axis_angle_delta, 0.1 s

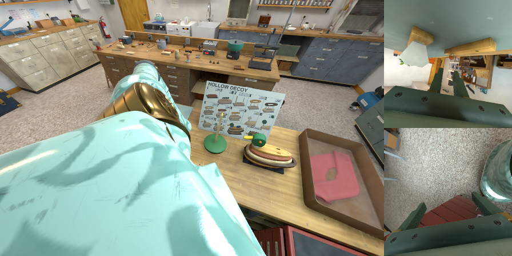R 15 -340 735, -37 -26 -89, 9 94 -31, 110. L -17 516 912, -90 11 -43, -13 -99 2, 24. Base. Head 69 48. Camera 61 74 1483, 24 62 -75, 93 -36 0

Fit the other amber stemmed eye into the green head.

right position: 0.0 0.0 0.0
left position: 0.0 0.0 -0.2
base: 0.0 0.0 0.0
